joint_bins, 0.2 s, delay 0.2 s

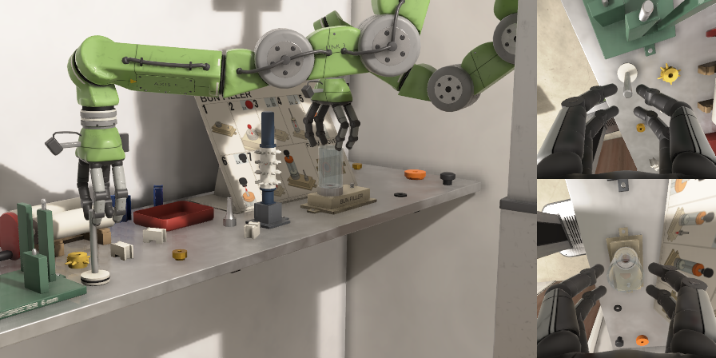R joints -9 -13 53 78 106 163 124, 463 -139 156, 0 0 -100, 99 -15 0, 61, tips 18 -38 146, 18 39 146, -18 37 146, -18 -39 147. L joints 41 15 56 24 141 117 -103, 474 542 120, 0 0 -100, 92 -39 0, 25, tips 18 21 147, 18 -21 147, -18 -19 147, -18 19 147. Torso joints 838. Base. Camera -594 1458 466, 60 -77 -20, -79 -61 0

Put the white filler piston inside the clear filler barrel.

153 129 125 127 136 121 108 129 128 128 128 128 128 128 128 128 128 128 128 128 128 128 127 128 128 128 128 47 128 128 128 128 128 128 128 128 128 128 128 128 128 128 128 128
